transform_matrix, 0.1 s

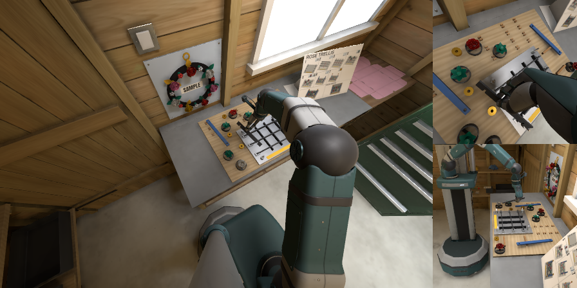R 310 533 931, -55 -9 -83, 80 24 -56, 0, tips 15 40 124, 23 53 125, 6 54 125. Base. Head 63 63. Camera -31 229 1585, 21 41 -89, 89 -45 0
matrix: -0.245 0.796 -0.553 0.310 0.968 0.235 -0.091 0.533 0.058 -0.557 -0.828 0.931; gripper: 0.000; thumb: 0.015 0.040 0.124; index: 0.023 0.053 0.125; middle: 0.006 0.054 0.125
base: 0.000 0.000 0.000
head: 1.099 1.098

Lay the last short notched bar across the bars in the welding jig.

matrix: -0.102 0.801 -0.590 0.341 0.995 0.093 -0.045 0.512 0.019 -0.591 -0.806 0.925; thumb: 0.017 0.057 0.117; index: 0.022 0.046 0.122; middle: 0.005 0.045 0.121
